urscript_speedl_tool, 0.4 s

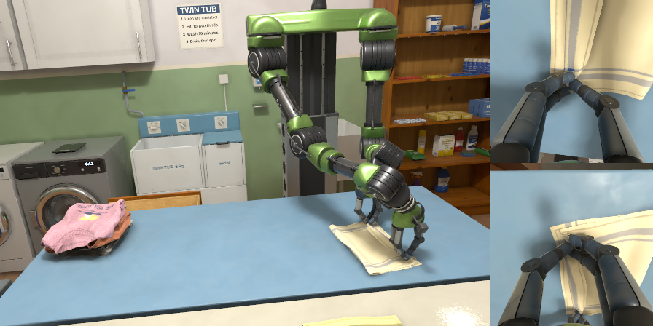R 431 581 875, 3 100 -3, -98 2 -17, 0, tips 0 -7 146, 12 5 147, -12 2 147. L 393 581 1090, 3 100 1, -98 3 -18, 0, tips 0 5 146, 12 -3 147, -12 -4 146. Base. Camera 1458, -2 31 95, 100 6 0

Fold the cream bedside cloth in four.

speedl(in_tool([0.000, 0.007, -0.036, 0.00, 0.01, -0.01]), a=5) # right
rq_move(254) # right
set_thumb([0.000, 0.000, 0.000]) # right
set_index([0.000, 0.000, 0.000]) # right
set_middle([0.000, 0.000, 0.000]) # right
speedl(in_tool([-0.001, 0.008, -0.037, -0.02, 0.02, 0.00]), a=5) # left
rq_move(254) # left
set_thumb([0.000, 0.000, 0.000]) # left
set_index([0.000, 0.000, 0.000]) # left
set_middle([0.000, 0.000, 0.000]) # left
set_base([0.000, 0.000, 0.000])
